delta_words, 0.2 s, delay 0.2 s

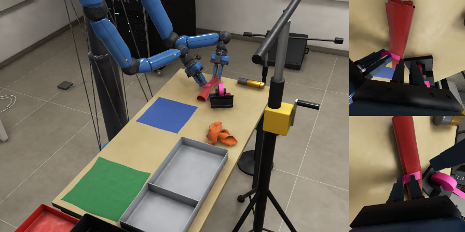R 101 1121 1783, 51 82 -27, 73 -57 -38, 21. L 180 1079 1782, -23 87 -44, 89 0 -45, 18. Base. Camera 1165, -4 60 80, 100 6 0

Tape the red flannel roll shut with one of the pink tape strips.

R left 5 up 9 away 3 tipaway 1 tipleft 2 open 11 L right 32 up 5 away 11 tipaway 2 ccw 8 open 10
